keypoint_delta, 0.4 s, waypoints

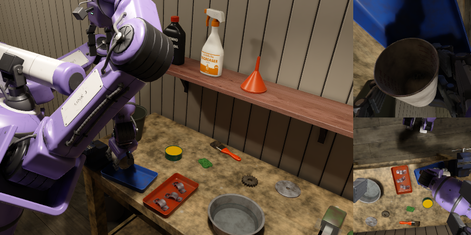R -178 295 856, 0 100 0, -52 0 86, 128. L -207 804 1093, -17 84 52, -76 22 -61, 71. Camera 881, 2 48 88, 100 -4 0

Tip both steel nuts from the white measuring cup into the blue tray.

R500500500 L510521489480473530477477519
